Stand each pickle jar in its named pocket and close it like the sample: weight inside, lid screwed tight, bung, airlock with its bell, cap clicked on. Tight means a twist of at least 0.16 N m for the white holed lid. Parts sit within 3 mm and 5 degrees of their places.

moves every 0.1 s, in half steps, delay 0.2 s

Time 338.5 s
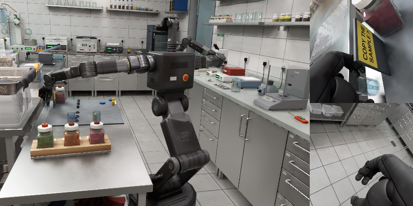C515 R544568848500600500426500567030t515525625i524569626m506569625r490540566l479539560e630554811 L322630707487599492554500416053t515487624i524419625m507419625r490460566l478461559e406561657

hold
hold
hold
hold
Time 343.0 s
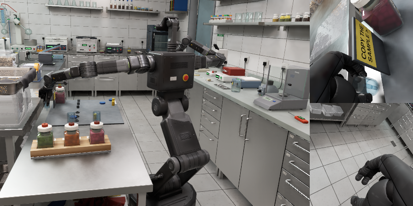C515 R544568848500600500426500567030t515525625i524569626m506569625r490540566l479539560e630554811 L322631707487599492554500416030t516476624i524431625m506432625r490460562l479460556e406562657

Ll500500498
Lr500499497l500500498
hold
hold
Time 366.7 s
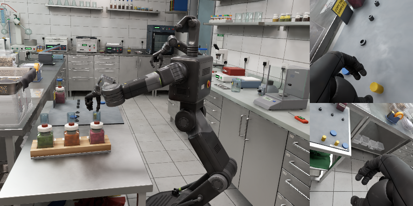C515 R506568778500600500403500523030t515525625i524569626m506569625r490540566l479539560e599554787 L411625666500600500585500447039t515480625i524426625m506426625r490460566l479461560e455578577

L504516505
L509532508
L509538508
L504532501
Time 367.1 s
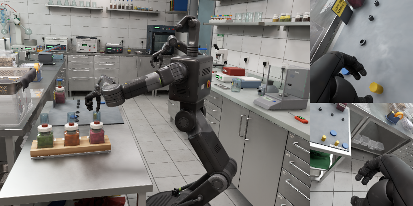C515 R507568778500600500403500523030t515525625i524569626m506569625r490540566l479539560e599554787 L411626667500600500585500447039t515480625i524426625m506426625r490460566l479461560e455579577

L502518499
hold
hold
L499498498
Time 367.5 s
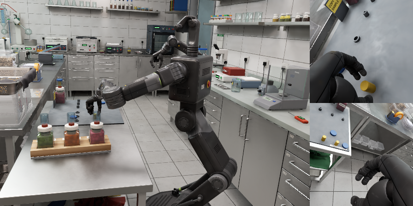C515 R506568778500600500403500523030t515525625i524569626m506569625r490540566l479539560e599554787 L412632668500600500585500447039t515480625i524426625m506426625r490460566l479461560e455582578

hold
hold
hold
hold
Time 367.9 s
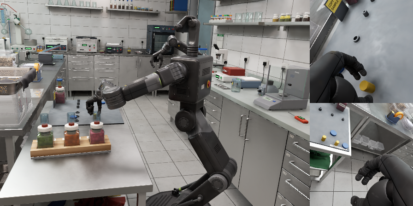C515 R507568778500600500403500523030t515525625i524569626m506569625r490540566l479539560e599554787 L412633668500600500585500447039t515480625i524426625m506426625r490460566l479461560e455582578

hold
hold
Lt500499500
Lt500495500i500505500m500505500
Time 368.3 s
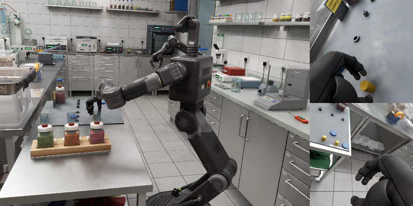C515 R506568778500600500403500523030t515525625i524569626m506569625r490540566l479539560e599554787 L412633668500600500585500447039t515480625i524426625m506426625r490460566l479461560e455582578

hold
Lt500495500i500505500m500505500
Lt500495500i500505500m500505500
Lt500496500i500505500m500505500
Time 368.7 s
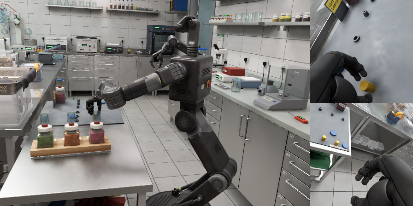C515 R506568778500600500403500523030t515525625i524569626m506569625r490540566l479539560e599554787 L412633668500600500585500447033t515477625i524429625m506429625r490460566l479461560e455582578

Lt500496500i500505500m500505500
Lt500496500i500505500m500505500
Lt500496500i500505500m500505500
Lt500495500i500505500m500505500
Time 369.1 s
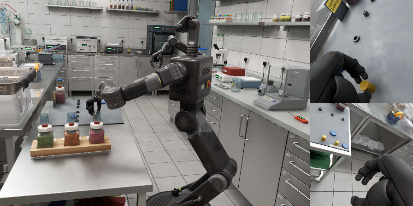C515 R506568778500600500403500523030t515525625i524569626m506569625r490540566l479539560e599554787 L412633668500600500585500447020t515471625i524436625m506436625r490460566l479461560e455582578

Lt500498500i499501500m500501500
Lt500494498i499502499m500501499r500500498l500500498
Lr500500497
Lt500493498i500504499m500504499r500500497l500500497
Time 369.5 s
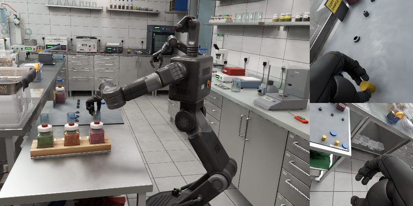C515 R507568778500600500403500523030t515525625i524569626m506569625r490540566l479539560e599554787 L412632668500600500585500447016t515470625i524439626m506439626r490460566l479461560e455582578

Lr500500497
hold
Li499504499r500499498l500499498
hold
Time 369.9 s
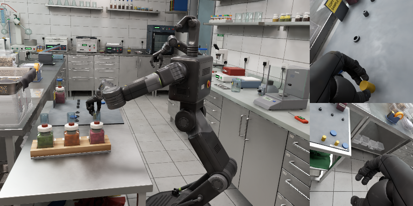C515 R506568778500600500403500523030t515525625i524569626m506569625r490540566l479539560e599554787 L412633668500600500585500447015t515469624i524439626m506439626r490460563l478461557e455582578

hold
hold
hold
hold
